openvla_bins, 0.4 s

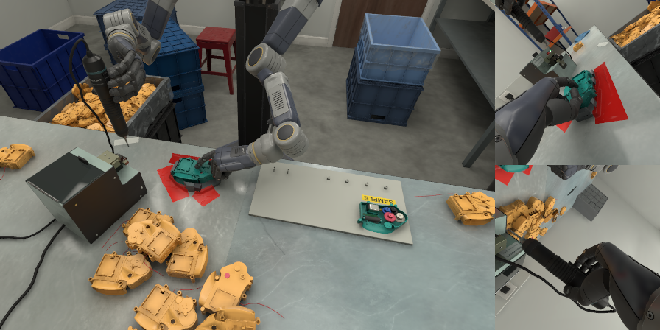R -296 -156 614, -39 73 -57, 92 35 -18, 35, tips 21 22 125, 22 73 125, 4 71 126, -13 69 122, -27 67 109. L -79 31 804, -37 64 67, 93 29 24, 0, tips 32 -78 95, 29 -110 121, 5 -40 64, -10 -37 59, -22 -37 54. Base. Camera 611, 0 -70 -71

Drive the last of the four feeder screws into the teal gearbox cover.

119 135 134 127 127 128 52 128 128 128 128 128 128 128 128 128 128 128 128 128 128 128 128 128 128 128 128 128 0 128 128 128 128 129 129 128 128 128 128 128 128 128 128 128 128 128 128
